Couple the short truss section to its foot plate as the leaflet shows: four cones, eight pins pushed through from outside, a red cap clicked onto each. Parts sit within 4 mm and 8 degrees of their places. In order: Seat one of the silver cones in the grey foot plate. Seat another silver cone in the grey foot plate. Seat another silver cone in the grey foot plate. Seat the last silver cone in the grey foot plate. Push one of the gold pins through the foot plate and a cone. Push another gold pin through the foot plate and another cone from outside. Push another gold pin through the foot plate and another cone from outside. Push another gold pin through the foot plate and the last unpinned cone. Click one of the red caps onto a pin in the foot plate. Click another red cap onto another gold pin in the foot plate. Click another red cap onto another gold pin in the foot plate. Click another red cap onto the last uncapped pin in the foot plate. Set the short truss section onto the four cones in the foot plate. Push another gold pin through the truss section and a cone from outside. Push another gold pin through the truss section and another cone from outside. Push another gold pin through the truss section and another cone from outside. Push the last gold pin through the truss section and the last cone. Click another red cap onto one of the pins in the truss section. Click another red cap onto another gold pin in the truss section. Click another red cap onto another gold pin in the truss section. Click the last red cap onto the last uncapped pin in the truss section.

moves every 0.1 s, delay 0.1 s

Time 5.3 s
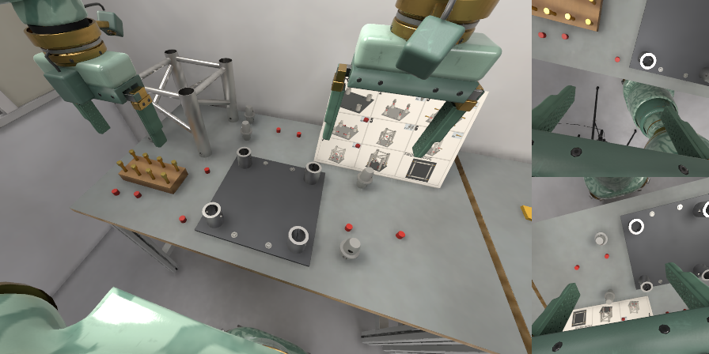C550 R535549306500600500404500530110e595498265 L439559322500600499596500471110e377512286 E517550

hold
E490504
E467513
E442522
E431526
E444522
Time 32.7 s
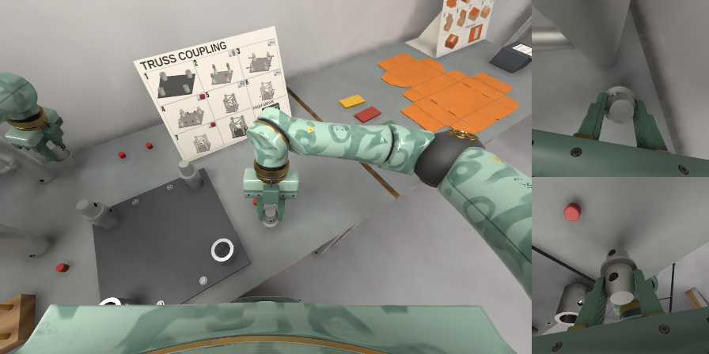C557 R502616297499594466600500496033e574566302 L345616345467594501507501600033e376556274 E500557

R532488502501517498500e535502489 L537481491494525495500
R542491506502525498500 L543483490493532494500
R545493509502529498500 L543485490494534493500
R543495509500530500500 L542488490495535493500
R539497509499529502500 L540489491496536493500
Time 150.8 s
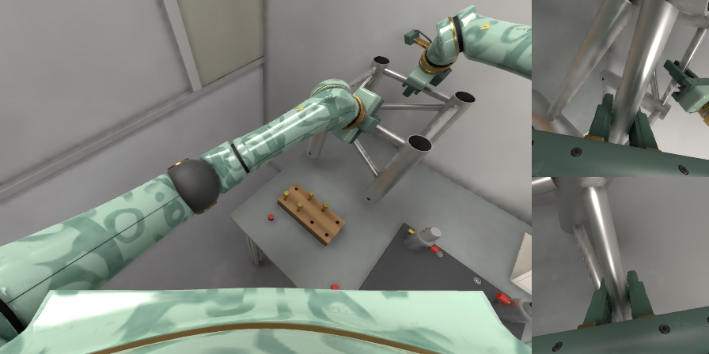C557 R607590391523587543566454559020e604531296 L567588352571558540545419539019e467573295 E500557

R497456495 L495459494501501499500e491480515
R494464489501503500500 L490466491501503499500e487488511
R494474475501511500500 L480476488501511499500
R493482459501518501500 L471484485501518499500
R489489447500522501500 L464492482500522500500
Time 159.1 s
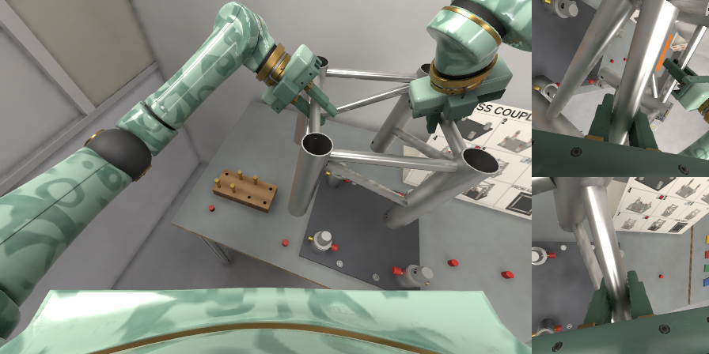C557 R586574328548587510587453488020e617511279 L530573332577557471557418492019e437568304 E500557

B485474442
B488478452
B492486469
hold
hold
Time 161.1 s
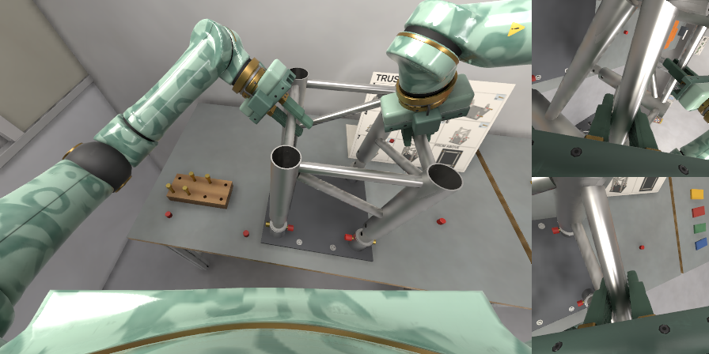C557 R575580323549587508587452486020e610513287 L518580329576556469557418491019e426574301 E500557

R499508499 L499508499
R499508498 L499508498
R499509498 L499509499
R499511498 L499511499
R498511499 L499512500
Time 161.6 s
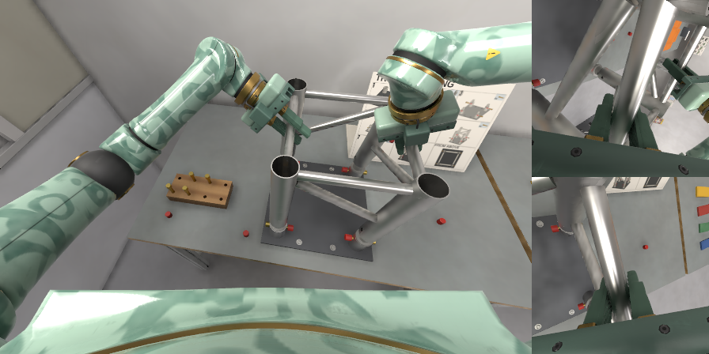C557 R575587323549587508587453486020e610517288 L518586329576556468557418491019e427577299 E500557

R498509499 L498510500
R498507498 L499508499
R499505498 L499505499
L499501499
R498498499
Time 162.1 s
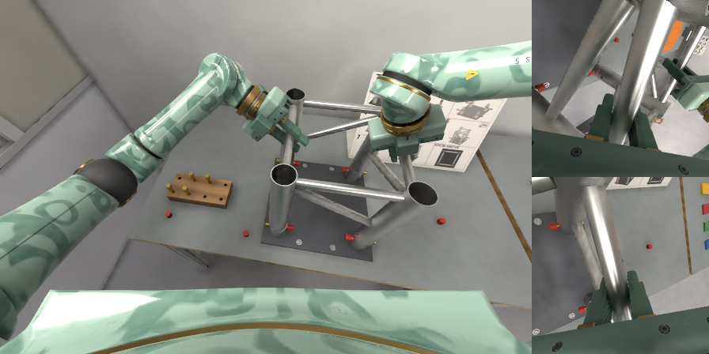C557 R575592323549587508587453486020e610520289 L518591329576556468557418491019e427579298 E500557

hold
hold
R499501499500500500532 L499502499500500500533
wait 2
L500499500
R498495499 L497496501
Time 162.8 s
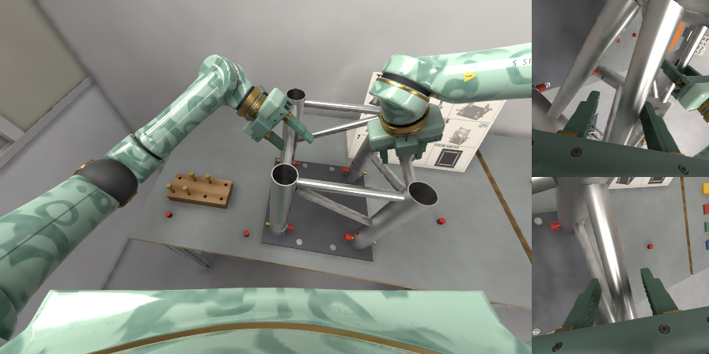C557 R575593323549587508587453486052e610520290 L518592329576556468557418491052e427579298 E500557

R493487498 L490492504
R487476497 L480485507e489493502
R481466496 L471479511e484488504
R477465492498499501500 L468479511501500501486e481486504
R476471487492499503500 L469486510503501501500
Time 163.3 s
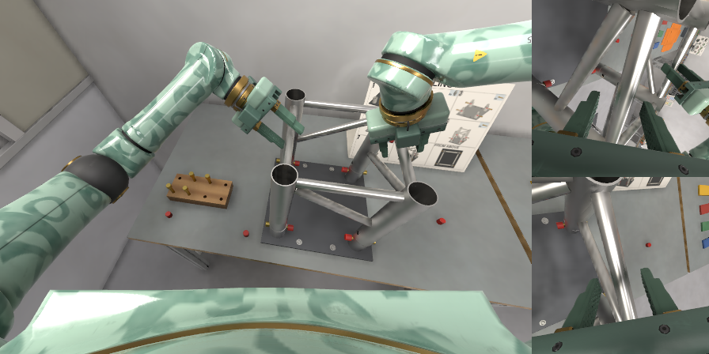C557 R567580321548587508587453487052e606512291 L507584334576557469557418491044e420575299 E500557

R474480479484497507500 L472501506508504502500
R470487471475494512500 L472519503515507504500
R468490466470492517500 L474533500521511505500
R468490466469491520500 L477539498526516506500
R469489468472492520500 L481539498527517506500
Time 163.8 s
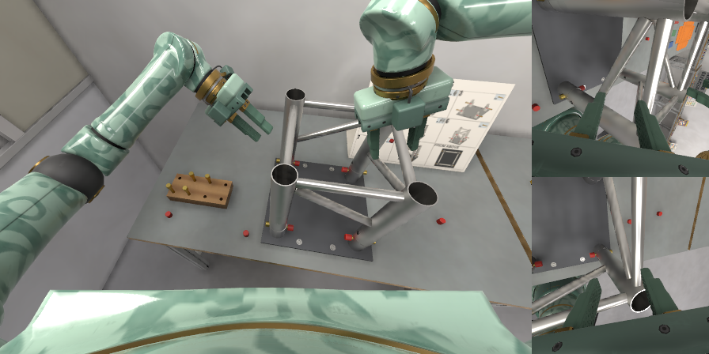C557 R553573308531592478595471511052e603513293 L494593335569568475558427464038e413577295 E500557

R470490471477493518500 L484536500523515505500
R474492477484495513500 L487529502516511504500e501515489
R479495484491498508500 L491520504508507502500
R488498491496499504500 L495510504503502501500
R495499496 L498504502
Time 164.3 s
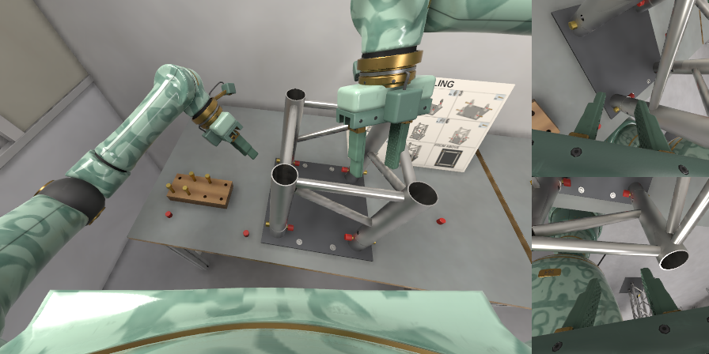C557 R540568296513587452597499525052e601518297 L487608336560578483551447432038e412584290 E500557

hold
R500500499
hold
hold
hold
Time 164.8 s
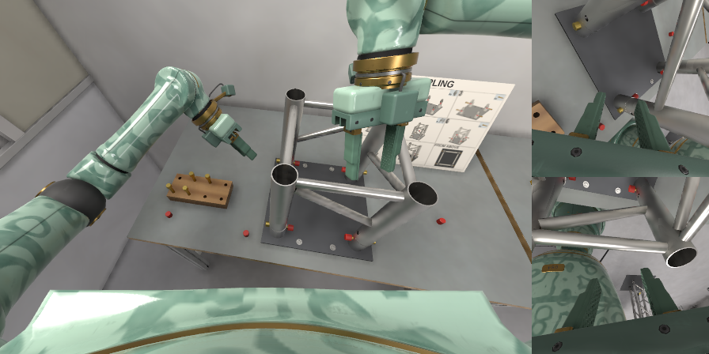C557 R539568296513587452597500525052e600518297 L487608336560579484551447432038e412584290 E500557

R501500499 L501499500
hold
R501500499
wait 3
B501500506
B503501518
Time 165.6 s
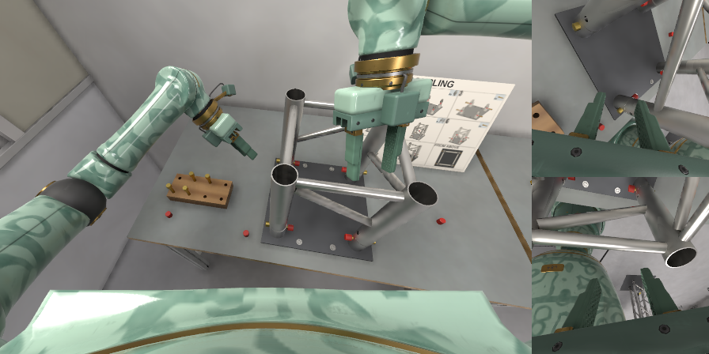C557 R540569296513587452597500525052e601518296 L487608336559579484552447432038e412584291 E500557

B506502532
B508503545
B510503555
B511504564
B512505571
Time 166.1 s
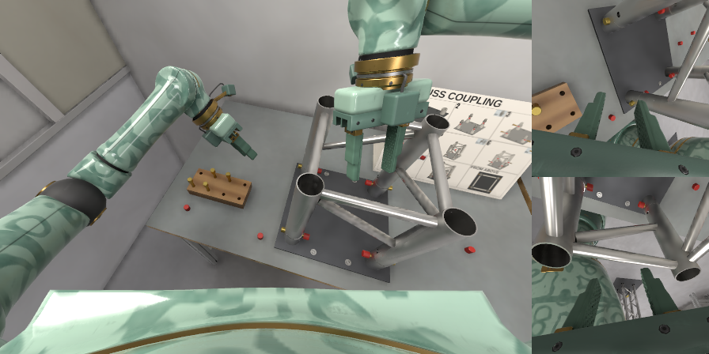C557 R540569296513587452597500525052e601518297 L487608336559579484552447433038e412584290 E500557

B513505576
B514505577
B514505577
B513505573
B512505568
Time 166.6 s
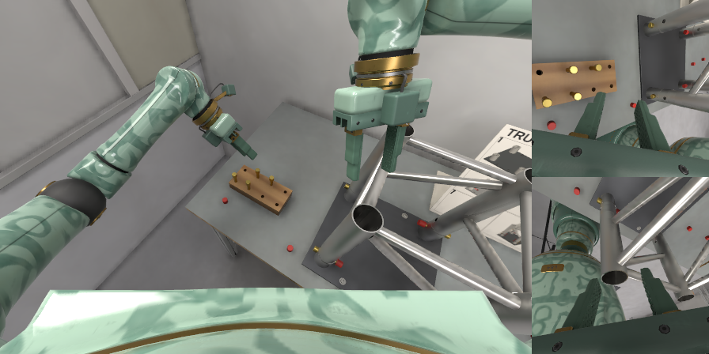C557 R540569296513587451597500525052e603518293 L487608336560579484551447433038e414584291 E500557

B511504561
B509503549
B507502537
B504502524
B502501512
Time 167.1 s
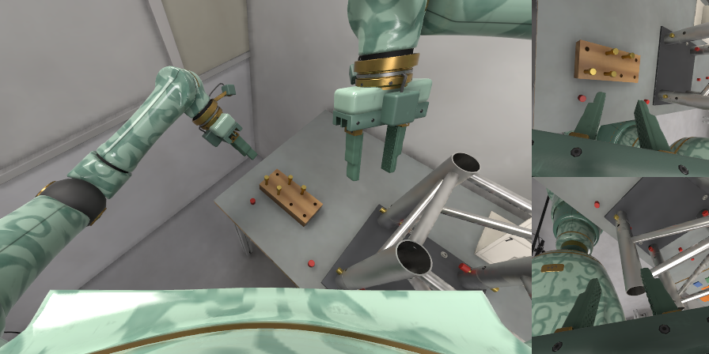C557 R540569296513587451597500525052e601518296 L487608336560579484551447433038e413584290 E500557

hold
hold
hold
hold
hold
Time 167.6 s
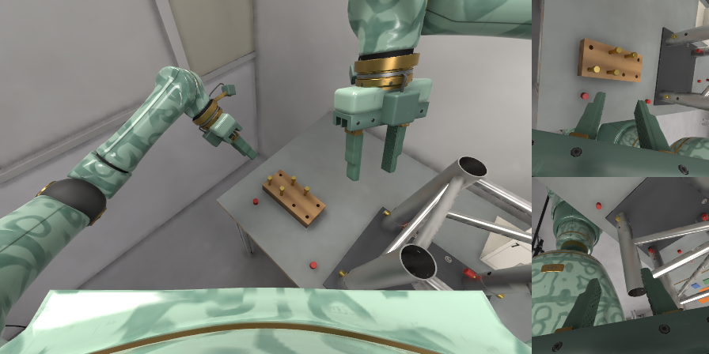C557 R540569296513587452597500525052e601518296 L487608336560579484551447433038e412584290 E500557

L507505499501500500500
L516512500504500501500
L528522501512501503500
L537529503520502506500
L541533503526503509500
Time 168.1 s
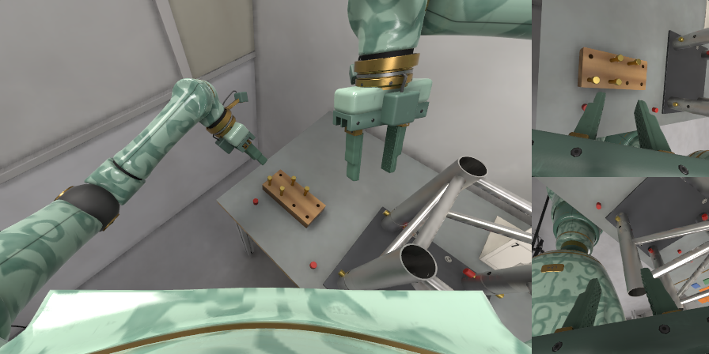C557 R540569296513587452597500525052e601518297 L500619337554584499552465422038e420589288 E500557

L541532504529504510500
L538528503525504509500
L534524502518503507500
L525518501511501504500
L516512500505500502500
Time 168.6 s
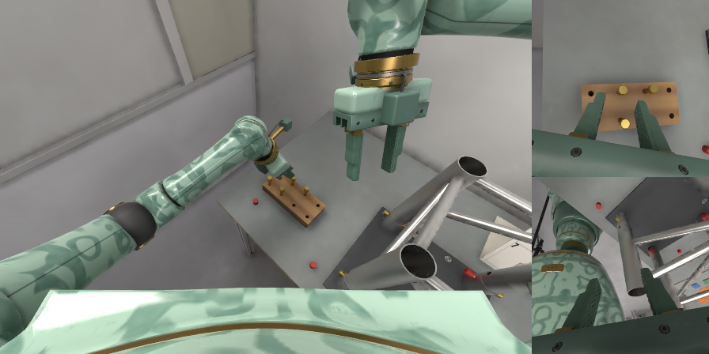C557 R540569296513587452597500525052e601518297 L516631339544587523549498413038e435596283 E500557

L507505499
hold
hold
L500500500
L501501500
L503507501501500500500
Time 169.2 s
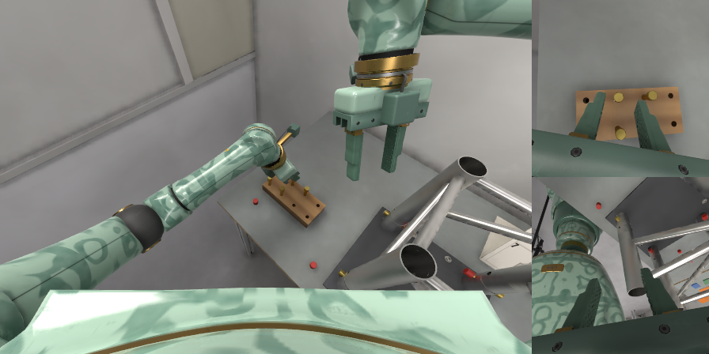C557 R540569296513587452597500525052e601518297 L518633339544587524550500413038e437597283 E500557

L505515503
L505519504
L505519503
L504514502
L502509501
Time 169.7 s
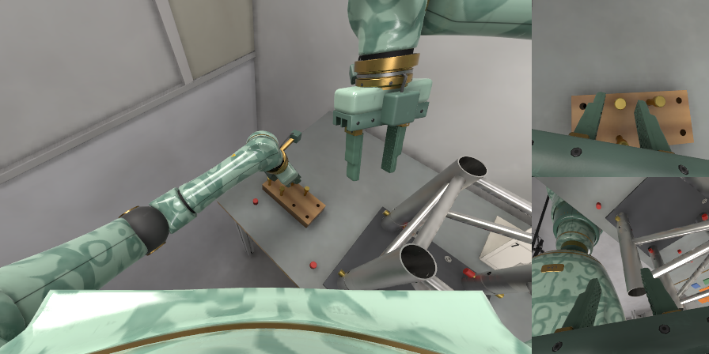C557 R540569296513587452597500525052e601518296 L520641340544587525549500413038e440597282 E500557

L500504500
hold
hold
L500500500500500500462
hold
